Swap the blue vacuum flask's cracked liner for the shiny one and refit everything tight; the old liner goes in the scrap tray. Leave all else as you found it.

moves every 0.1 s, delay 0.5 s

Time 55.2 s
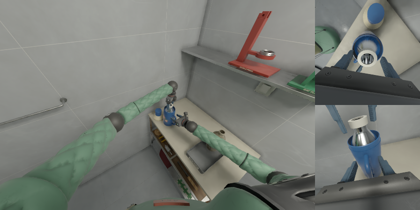C543 R538685408450535579584500554028e647648269 L529666423500600500552500586086e437615334

L499490499e507491505
L499476498e505486507
L496465500e504484508
L492463503500498500500e503483508
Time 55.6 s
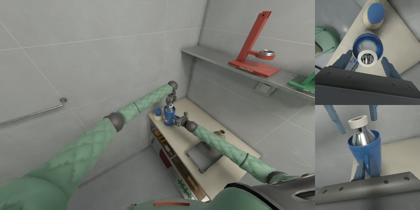C543 R538685409450535579584500554014e647648269 L529666423500600500552500586086e437614334

L482470510500495500500
L470480518500493500500
L459489524500490500500
L455495527500488500500
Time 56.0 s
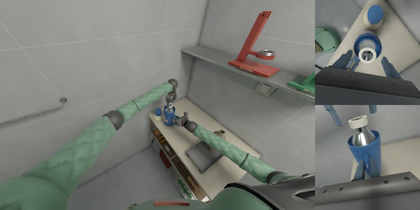C543 R538685408450535579584500554014e647648269 L529658423500600500552500586086e435611336

L459505525500487500500
L466517520500486500500
L478531512500486500500e509504499
L490543505501487500500e516510498
